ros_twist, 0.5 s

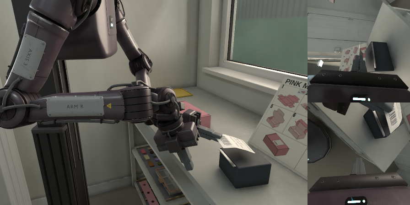R 359 -261 100, 37 0 -93, 87 -34 34, 0. L 463 -163 133, 81 -58 -11, -9 7 -99, 0. Base. Camera 267 -810 477, 0 95 -32, 100 -1 -3

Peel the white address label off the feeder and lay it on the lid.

right_twist: {linear: {x: -0.001, y: 0.000, z: 0.000}, angular: {x: 0.00, y: 0.00, z: 0.00}}
right_gripper: {position: 0.000}
left_twist: {linear: {x: -0.116, y: 0.138, z: 0.078}, angular: {x: -0.01, y: -0.01, z: 0.00}}
left_gripper: {position: 0.000}
cmd_vel: {linear: {x: 0.000, y: 0.000}, angular: {z: 0.000}}
